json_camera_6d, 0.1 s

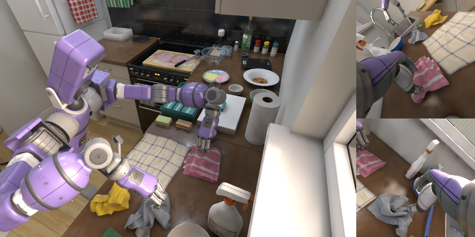R -91 240 629, 5 75 66, 95 16 -25, 52, tips 15 13 125, 21 80 125, 4 80 126, -12 80 122. L 118 118 890, 11 78 61, 45 -59 67, 47, tips 15 -16 124, 21 -78 125, 4 -78 125, -12 -78 121. Base. Camera 754, -5 -75 -66
{"right": {"position": [-0.091, 0.240, 0.629], "rotation": [0.293, -0.645, 0.706, 0.955, 0.157, -0.252], "gripper": 0.052, "thumb": [0.015, 0.013, 0.125], "index": [0.021, 0.080, 0.125], "middle": [0.004, 0.080, 0.126], "ring": [-0.012, 0.080, 0.122]}, "left": {"position": [0.118, 0.118, 0.890], "rotation": [-0.888, -0.201, 0.415, 0.448, -0.589, 0.673], "gripper": 0.047, "thumb": [0.015, -0.016, 0.124], "index": [0.021, -0.078, 0.125], "middle": [0.004, -0.078, 0.125], "ring": [-0.012, -0.078, 0.121]}, "base": [0.000, 0.000, 0.000]}

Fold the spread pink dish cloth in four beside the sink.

{"right": {"position": [-0.081, 0.234, 0.639], "rotation": [0.292, -0.644, 0.707, 0.955, 0.157, -0.252], "gripper": 0.042, "thumb": [0.015, 0.018, 0.125], "index": [0.021, 0.075, 0.125], "middle": [0.004, 0.075, 0.126], "ring": [-0.012, 0.075, 0.122]}, "left": {"position": [0.118, 0.116, 0.890], "rotation": [-0.888, -0.200, 0.415, 0.448, -0.588, 0.674], "gripper": 0.047, "thumb": [0.015, -0.016, 0.124], "index": [0.021, -0.078, 0.125], "middle": [0.004, -0.078, 0.125], "ring": [-0.012, -0.078, 0.121]}, "base": [0.000, 0.000, 0.000]}
